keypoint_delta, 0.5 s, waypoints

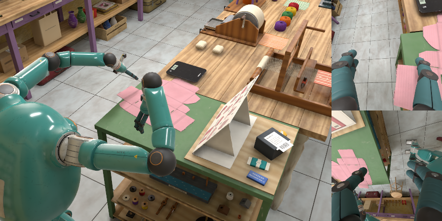R -48 931 1063, -6 98 20, -65 11 -75, 90, tips 0 -54 146, 12 53 147, -12 53 147. L -210 1118 1714, 28 73 62, 83 14 -54, 126, tips 0 75 145, 12 -74 147, -12 -74 147. Base. Camera 2057, 1 63 77, 100 -2 0

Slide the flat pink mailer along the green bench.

R450573584443506509582504446t500500500i500500500m500500500 L500499500500499501500499501 B500500500
